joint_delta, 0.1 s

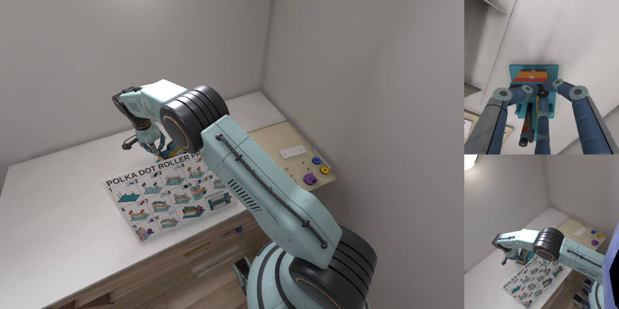R joints -24 54 57 -3 64 27, 592 264 120, 0 0 -100, 100 -4 0, 16, tips 0 -14 145, 17 2 145, -12 11 145. Torso joints 290. Base. Head -26 54. Camera 36 178 732, 53 -25 -81, -44 -90 0

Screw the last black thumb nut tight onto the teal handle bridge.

R500502495500504503486t500500500i498501499m501498499 B500500500
